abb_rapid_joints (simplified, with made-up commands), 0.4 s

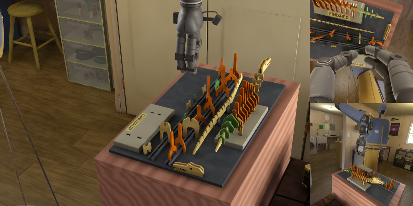R joints 122 48 -133 113 -69 13 -85, 692 -370 271, -4 -5 -100, -59 -80 6, 16, tips 0 -20 177, 15 18 178, -15 18 178. Torso joints 842. Base. Camera 284 -1552 927, 20 82 -53, 96 -27 -5
MoveAbsJ [122.1,47.6,-133.2,112.7,-68.9,12.5,-84.6], v10, fine, tool0;
g_MoveTo 16.3;
Set_thumb [0.0,-20.4,176.5];
Set_index [15.2,18.5,178.1];
Set_middle [-15.2,18.5,178.1];
Set_torso [841.8];
Set_base [0.0,0.0,0.0];

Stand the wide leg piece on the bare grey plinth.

MoveAbsJ [118.8,48.4,-131.2,112.2,-69.4,10.3,-85.0], v60, fine, tool0;
g_MoveTo 16.8;
Set_thumb [0.0,-20.6,176.6];
Set_index [15.2,18.4,178.1];
Set_middle [-15.2,18.4,178.1];
Set_torso [840.8];
